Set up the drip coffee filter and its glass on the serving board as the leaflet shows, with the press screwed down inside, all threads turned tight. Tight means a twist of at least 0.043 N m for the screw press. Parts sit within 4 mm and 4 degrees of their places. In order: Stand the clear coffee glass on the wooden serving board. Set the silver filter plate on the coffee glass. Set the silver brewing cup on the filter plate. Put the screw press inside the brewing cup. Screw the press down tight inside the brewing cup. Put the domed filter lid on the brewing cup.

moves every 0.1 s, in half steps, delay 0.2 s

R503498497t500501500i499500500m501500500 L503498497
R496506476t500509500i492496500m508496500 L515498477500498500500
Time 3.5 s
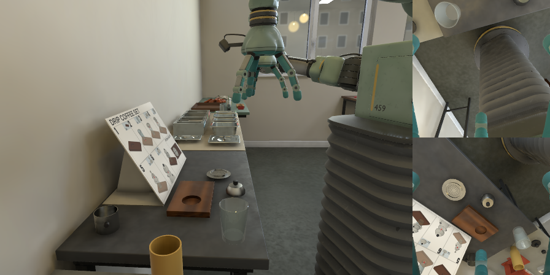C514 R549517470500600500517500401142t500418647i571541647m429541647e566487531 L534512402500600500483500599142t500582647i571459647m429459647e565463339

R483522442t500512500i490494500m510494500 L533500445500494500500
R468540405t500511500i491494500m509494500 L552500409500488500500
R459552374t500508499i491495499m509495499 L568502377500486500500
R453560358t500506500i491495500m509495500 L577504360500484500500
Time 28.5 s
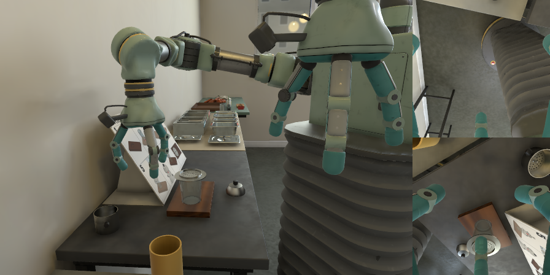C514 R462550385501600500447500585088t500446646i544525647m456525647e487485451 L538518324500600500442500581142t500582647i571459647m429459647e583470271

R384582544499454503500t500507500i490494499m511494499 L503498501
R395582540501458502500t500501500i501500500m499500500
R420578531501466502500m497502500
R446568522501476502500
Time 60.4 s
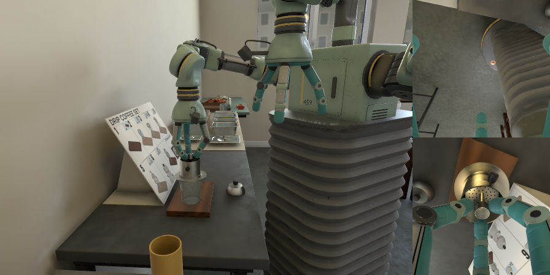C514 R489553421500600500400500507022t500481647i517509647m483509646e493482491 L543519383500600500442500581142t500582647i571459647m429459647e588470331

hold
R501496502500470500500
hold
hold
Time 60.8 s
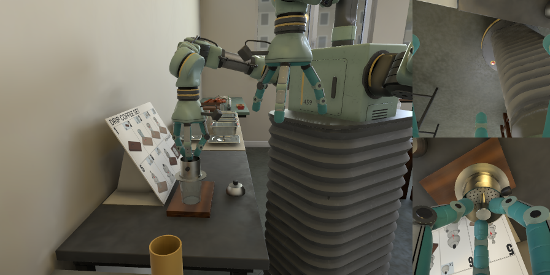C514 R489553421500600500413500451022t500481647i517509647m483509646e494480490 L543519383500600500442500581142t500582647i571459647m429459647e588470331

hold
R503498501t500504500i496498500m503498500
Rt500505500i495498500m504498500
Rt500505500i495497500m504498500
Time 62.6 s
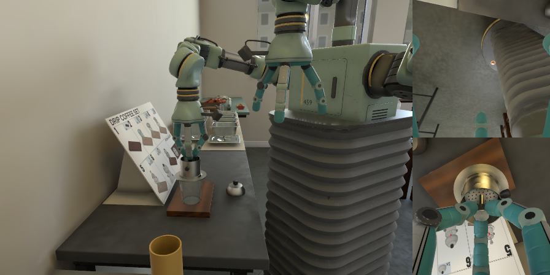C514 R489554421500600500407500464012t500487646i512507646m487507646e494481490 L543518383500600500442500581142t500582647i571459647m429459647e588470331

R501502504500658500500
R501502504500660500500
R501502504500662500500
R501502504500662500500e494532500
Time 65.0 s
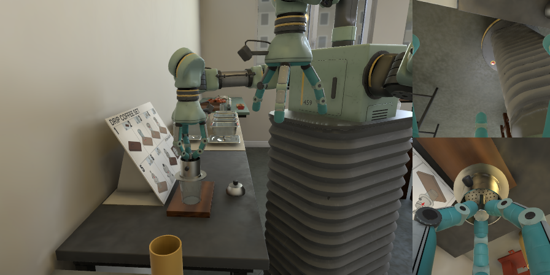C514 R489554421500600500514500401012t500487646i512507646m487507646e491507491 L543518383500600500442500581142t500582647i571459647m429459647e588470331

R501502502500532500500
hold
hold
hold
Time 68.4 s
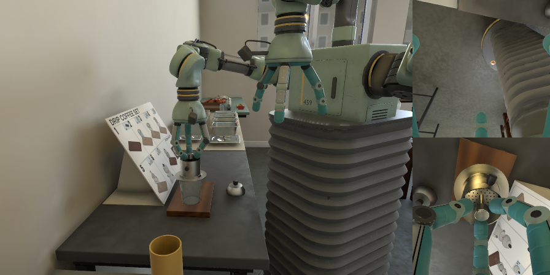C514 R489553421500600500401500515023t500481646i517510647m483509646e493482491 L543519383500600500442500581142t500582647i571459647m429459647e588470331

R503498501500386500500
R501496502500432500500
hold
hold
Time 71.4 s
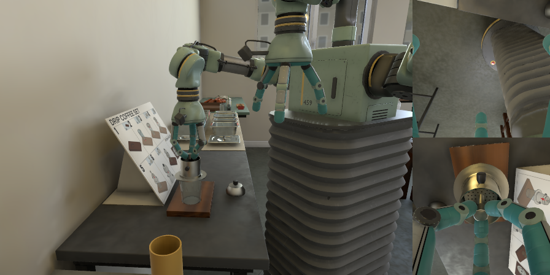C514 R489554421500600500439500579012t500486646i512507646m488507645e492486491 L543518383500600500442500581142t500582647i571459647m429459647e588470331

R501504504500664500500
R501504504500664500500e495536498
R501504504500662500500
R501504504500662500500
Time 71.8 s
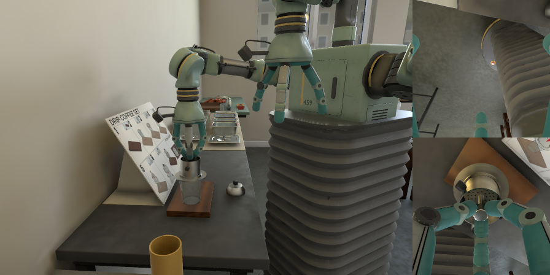C514 R489554421500600500518500598012t500486646i512507646m488507645e492490492 L543518383500600500442500581142t500582647i571459647m429459647e588470331

R501504504500662500500
R503504503500662500500
R501504502502662499500
R501504502502662499500e499544496
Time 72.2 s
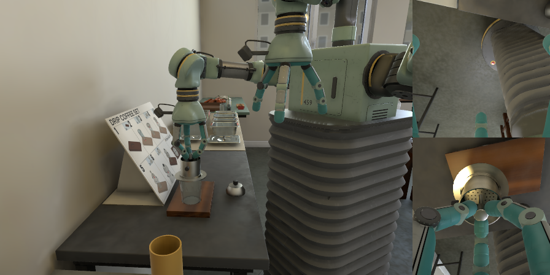C514 R489554421500600500585500552012t500486646i512507646m488507645e491494492 L543518383500600500442500581142t500582647i571459647m429459647e588470331

R501504502502664499500
R503504503500664500500
R501504504500664500500
R501504504500662500500
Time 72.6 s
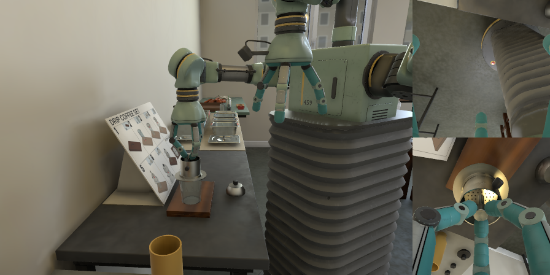C514 R489554421500600500596500472012t500486646i512507646m488507645e491500492 L543519383500600500442500581142t500582647i571459647m429459647e588470331

R501504502500662500500
R501504502500662500500
R501504502500654500500
R501504504500616500500
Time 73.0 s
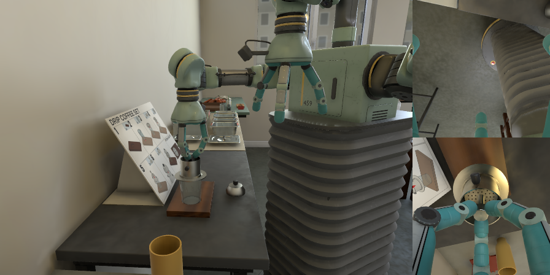C514 R489554421500600500543500410012t500486646i512507646m488507645e491506491 L543518383500600500442500581142t500582647i571459647m429459647e588470331

R501504504500570500500
hold
Rt500511494i485493492m514490491
hold
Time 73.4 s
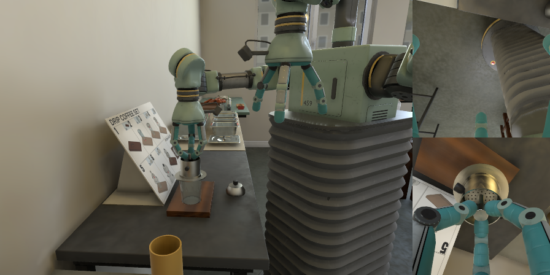C514 R489554421500600499486499401012t500486646i512507646m488507645e491509491 L543518383500600500442500581142t500582647i571459647m429459647e588470331

hold
R501500502t500508496i489494494m511492494
R503496501t500503499i496498498m504497498
Rt500499500i501500500m499500500
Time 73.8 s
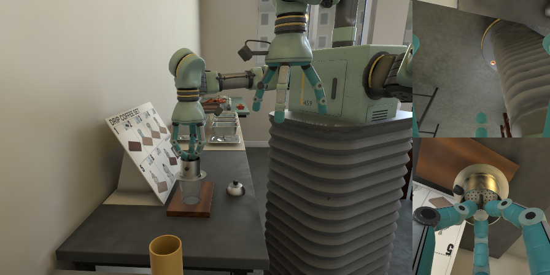C514 R489554421500600499483499401012t500485645i512507646m488507645e491509491 L543519383500600500442500581142t500582647i571459647m429459647e588470331

R503496501500494500500t500498500i502501500m498501500
R501496502500454500500e501496496
R501496502500408500500
R501496502500368500500
R501498504500350500500
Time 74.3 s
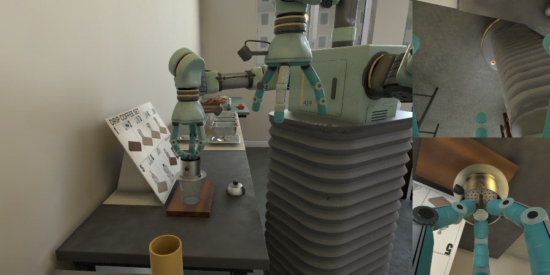C514 R489554421500600500493500400017t500483646i514508646m485508646e491508490 L543518383500600500442500581142t500582647i571459647m429459647e588470331

R501498502500342500500
R501498502500340500500
R503496501500340500500
R503496501500340500500
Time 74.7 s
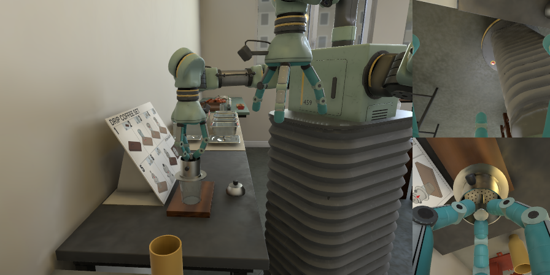C514 R489554421500600500564500423017t500483646i514508646m485508646e491502491 L543519383500600500442500581142t500582647i571459647m429459647e588470331

R503496501500340500500
R503496501500338500500
R501496502500338500500
R501498502500338500500e502478495
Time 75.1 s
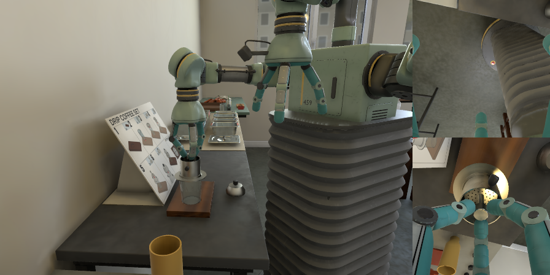C514 R489554421500600500600500495017t500483646i514508646m485508646e491496492 L543519383500600500442500581142t500582647i571459647m429459647e588470331

R501498502500338500500
R503498503500338500500
R503498503500338500500
R503498503500338500500
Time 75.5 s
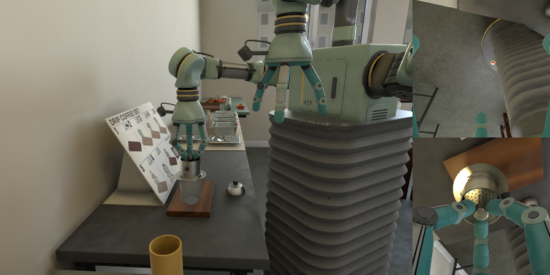C514 R489554421500600501570500572017t500483646i514508646m485508646e491492491 L543518383500600500442500581142t500582647i571459647m429459647e588470331

R501498502500338500500
R501496502499340498500
R501496502499340498500
R501496502500340500500
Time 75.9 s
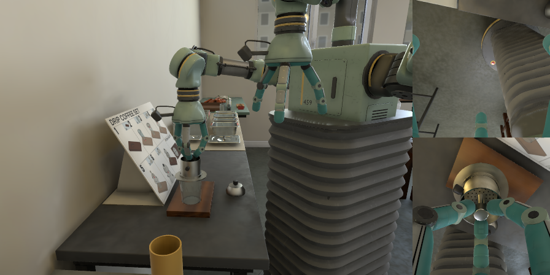C514 R489554421499600501493499600017t500483646i514508646m485508646e492488491 L543519383500600500442500581142t500582647i571459647m429459647e588470331

R503498501500338500500
R503498503500338500500
R503498503500338500500
R501498504500338500500
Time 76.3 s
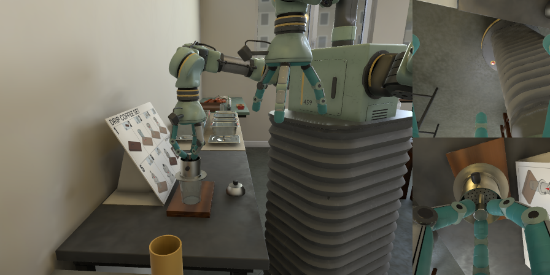C514 R489554421500600500421499562017t500483646i514508646m485508646e493484491 L543519383500600500442500581142t500582647i571459647m429459647e588470331

R501496502500338500500
R501496502500346500500
R503498501500386500500
R503498501500432500500
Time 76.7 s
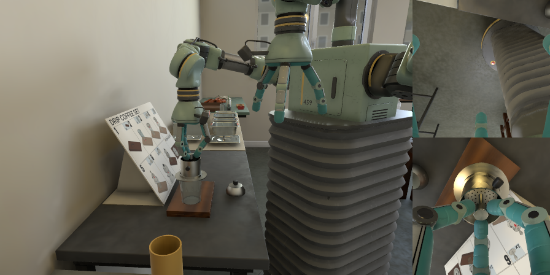C514 R489554421500600500402500482017t500483646i514508646m485508646e494481491 L543519383500600500442500581142t500582647i571459647m429459647e588470331

R503498501500470500500
hold
hold
hold
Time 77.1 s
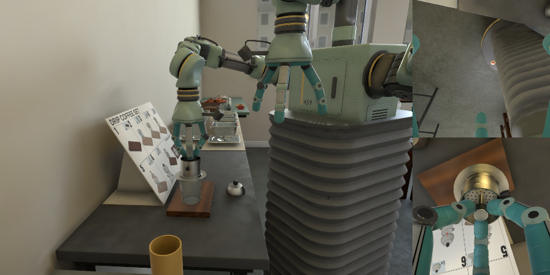C514 R489554421500600500416500446018t500483646i514508646m485508646e494480490 L543519383500600500442500581142t500582647i571459647m429459647e588470331

Rt500502501i498499501m502499501
Rt500503501i497498501m503499501
Rt500504501m503498501
Rt500501499i498499499m501499499
Rt500505497i492496496m508496496
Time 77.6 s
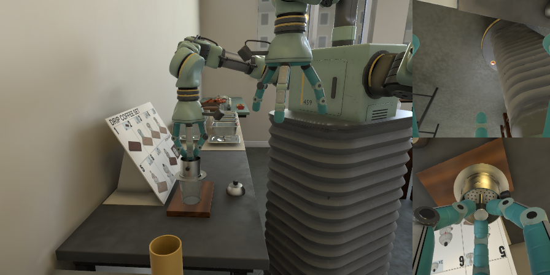C514 R489553421500600500416500445015t500484647i513508647m486508647e494480490 L543518383500600500442500581142t500582647i571459647m429459647e588470331

Rt500510495i487492492m514492492
Rt500513494i484491490m516491490
Rt500512494
hold
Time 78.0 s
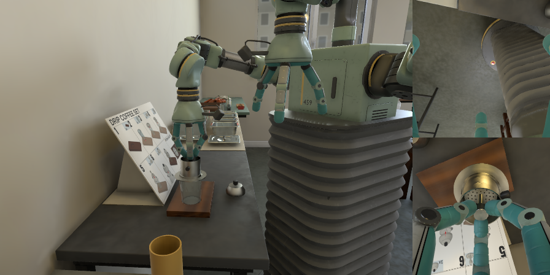C514 R489554421500600500416500445012t500486646i512507646m487507646e494480490 L543519383500600500442500581142t500582647i571459647m429459647e588470331

R501502504
R501506504500508500500
R501506504500546500500
R501504504500592500500e494524502
R501504504500630500500
R501504502500652500500
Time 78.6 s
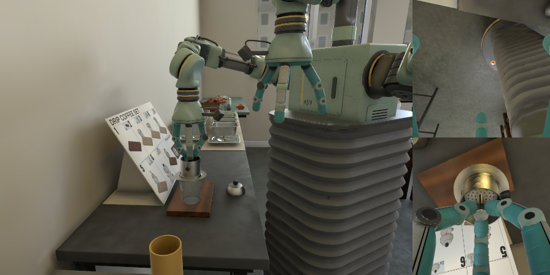C514 R489554421500600500412499453012t500486646i512507646m488507646e494481491 L543518383500600500442500581142t500582647i571459647m429459647e588470331

R501504502500660500500
R501504504500662500500
R501504504500662500500
R501504504500662500500
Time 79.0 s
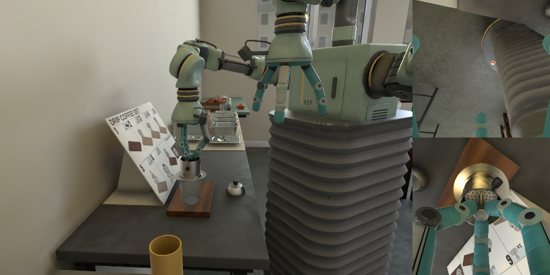C514 R489554421500600500404500527012t500486646i512507646m488507646e493484491 L543519383500600500442500581142t500582647i571459647m429459647e588470331

R501504504500664500500
R499504504500664500500
R499504504500664500500
R501504504500662500500
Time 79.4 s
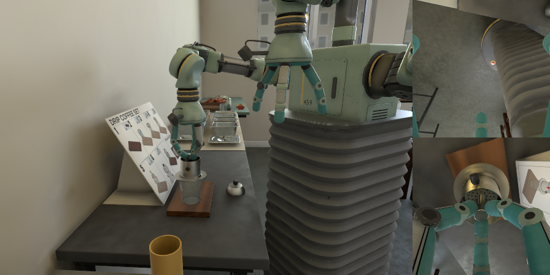C514 R489554421500600500455500589012t500486646i512507646m488507646e492487491 L543519383500600500442500581142t500582647i571459647m429459647e588470331

R501504504500662500500
R501504504500662500500e495542498
R501504504500664500500
R501504504500664500500
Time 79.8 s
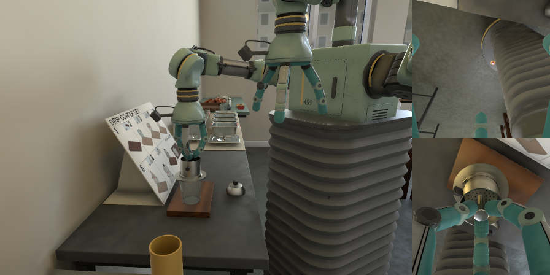C514 R489554421500600500537500593012t500486646i512507646m488507646e492491492 L543518383500600500442500581142t500582647i571459647m429459647e588470331

R501504504500664500500
R501504504500662500500m514490492
R501504502500662500500
R501504502500662500500
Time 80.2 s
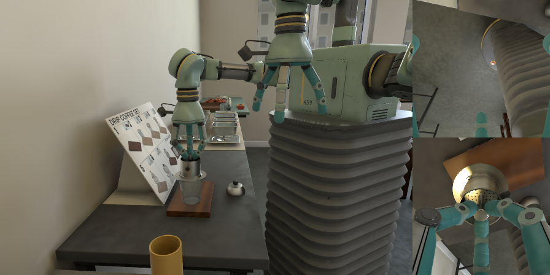C514 R489554421500600500594500535012t500486646i512507646m488507646e491496492 L543518383500600500442500581142t500582647i571459647m429459647e588470331

R501504502500664500500
R501504502500664500500
R501504502500664500500
R501504504500664500500
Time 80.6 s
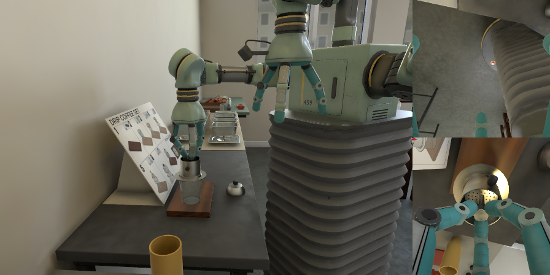C514 R489554421500600500588500453012t500486646i512507646m487507646e491501492 L543518383500600500442500581142t500582647i571459647m429459647e588470331

R501504504500662500500
R501504504500656500500e504550488
R501504502499616498500
R501504502499572498500
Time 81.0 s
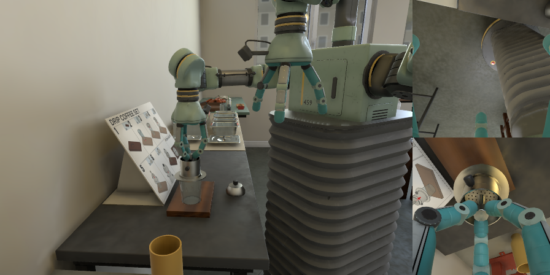C514 R489554421500600500524500403012t500486646i512507646m487507646e491507491 L543518383500600500442500581142t500582647i571459647m429459647e588470331

hold
R501504504
hold
hold
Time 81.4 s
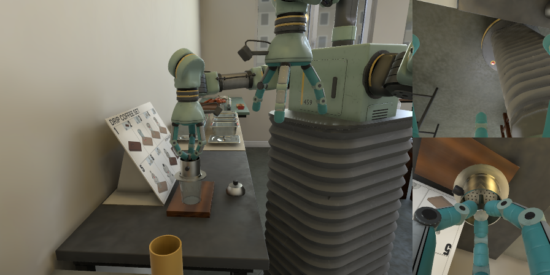C514 R489554421500600499484499401012t500486646i512507646m487507646e491510491 L543518383500600500442500581142t500582647i571459647m429459647e588470331

R501500502t500509496i488494494m511493494
R501496502t500503499i496498498m504497498
Rt500499500i501500500m499500500
R503496501500492500500t500498500i502501500m498501500
R503496501500452500500t500497500i502501500m498501500
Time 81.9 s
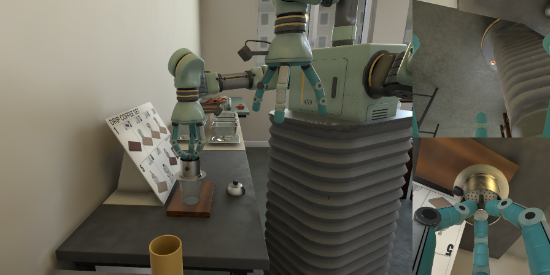C514 R489554421500600499483500401014t500485646i513507646m486508646e491510490 L543519383500600500442500581142t500582647i571459647m429459647e588470331

R503496501500406500500
R501496502500366500500
R501498504500348500500i502501500
R501496502500340500500t500499500m499501500
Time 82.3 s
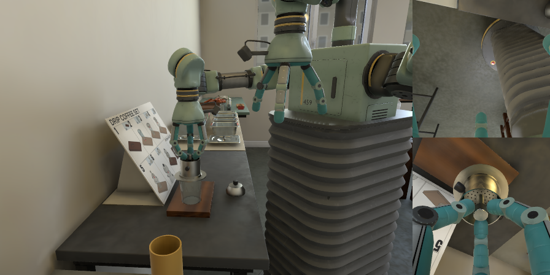C514 R489554421501600500519500402019t500482646i515508646m485508646e491507491 L543519383500600500442500581142t500582647i571459647m429459647e588470331

R501498504500338500500i502501500
R503496501498336501500
R501498502498336501500t500499500
R503498501498336501500
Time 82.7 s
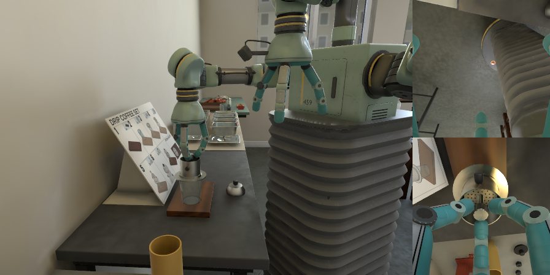C514 R489554421501600500586500448022t500481646i516509646m484509646e491500491 L543518383500600500442500581142t500582647i571459647m429459647e588470331

R503498501500336500500
R503496501500336500500
R503496501500336500500e503474497
R501496502500336500500
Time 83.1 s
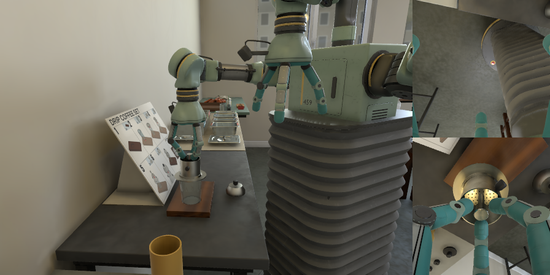C514 R489554421500600500595500531022t500481646i517509646m484509646e491495492 L543518383500600500442500581142t500582647i571459647m429459647e588470331

R501498504500336500500
R501498504500336500500
R503498503500338500500
R503496501500336500500
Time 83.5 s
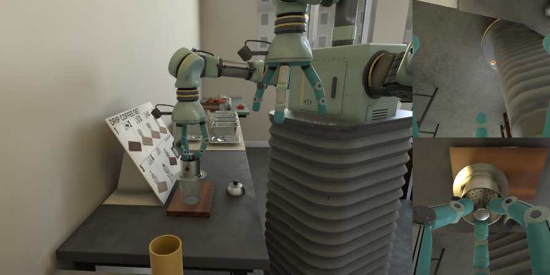C514 R489554421500600501539499592022t500481646i517509646m484509646e492490491 L543519383500600500442500581142t500582647i571459647m429459647e588470331

R503498501500336500500
R501496502500336500500
R501498504500344500500
R501496502500384500500
